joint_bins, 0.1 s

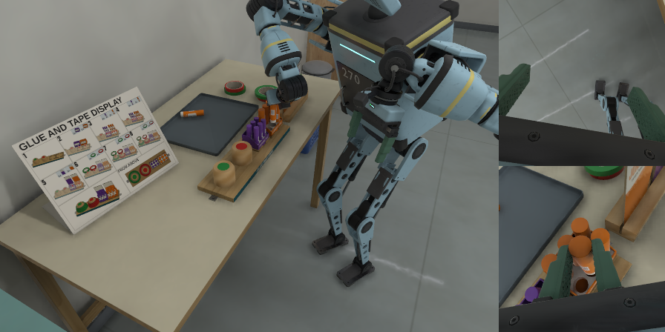R joints 136 3 -127 107 116 -102 7, 362 -158 155, -13 -76 -64, -99 17 -1, 23. L joints 126 73 -79 125 99 -102 -134, 395 341 286, 20 1 -98, -12 -99 -3, 110. Torso joints 456. Base. Camera 979 865 833, -34 -69 -64, -89 46 -3

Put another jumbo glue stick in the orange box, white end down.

127 128 128 128 128 128 128 45 128 128 128 128 128 128 128 254 128 128 128 128
